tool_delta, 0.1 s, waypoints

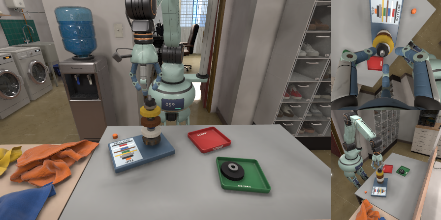R -68 211 571, 0 100 -1, 0 1 100, 48, tips 0 -32 147, 28 16 147, -27 16 146. Base. Camera 480, 0 46 89, 100 0 0

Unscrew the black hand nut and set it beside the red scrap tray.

R490497509500500506501t500500500i501500500m499501501 B500500500
